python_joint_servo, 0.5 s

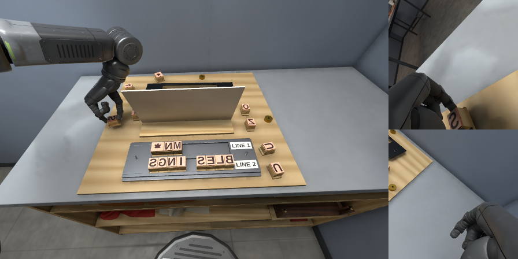R joints 141 85 -87 110 99 -95 19, 388 -402 1106, 0 0 -100, 99 17 0, 25, tips 15 19 124, 15 75 125, 7 43 74, -10 40 66, -22 39 59. L joints 128 36 -129 88 109 -111 146, 461 318 909, -24 -10 -97, 37 -93 0, 14, tips 15 -26 124, 15 -67 125, 7 -44 67, -10 -40 59, -21 -40 53. Torso joints 193. Base. Head 7 42. Camera 148 9 1271, 63 9 -77, 12 -99 -2
right.servo_j([2.457, 1.476, -1.512, 1.926, 1.725, -1.665, 0.328])
right.gripper.move(0.025)
right.move_thumb(0.015, 0.019, 0.124)
right.move_index(0.015, 0.075, 0.125)
right.move_middle(0.007, 0.043, 0.074)
right.move_ring(-0.010, 0.040, 0.066)
right.move_little(-0.022, 0.039, 0.059)
left.servo_j([2.232, 0.636, -2.257, 1.538, 1.897, -1.930, 2.550])
left.gripper.move(0.014)
left.move_thumb(0.015, -0.026, 0.124)
left.move_index(0.015, -0.067, 0.125)
left.move_middle(0.007, -0.044, 0.067)
left.move_ring(-0.010, -0.040, 0.059)
left.move_little(-0.021, -0.040, 0.053)
torso.move(0.193)
base.move(0.000, 0.000, 0.000)
head.move(0.120, 0.739)

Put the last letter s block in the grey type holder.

right.servo_j([2.455, 1.477, -1.514, 1.928, 1.724, -1.663, 0.328])
right.move_thumb(0.015, 0.018, 0.124)
right.move_index(0.015, 0.074, 0.125)
right.move_little(-0.021, 0.039, 0.059)
left.servo_j([2.427, 0.737, -2.219, 1.891, 1.824, -1.957, 2.486])
left.gripper.move(0.000)
left.move_thumb(0.016, -0.036, 0.122)
left.move_index(0.016, -0.058, 0.122)
left.move_middle(0.007, -0.044, 0.064)
left.move_ring(-0.010, -0.041, 0.057)
left.move_little(-0.021, -0.041, 0.051)
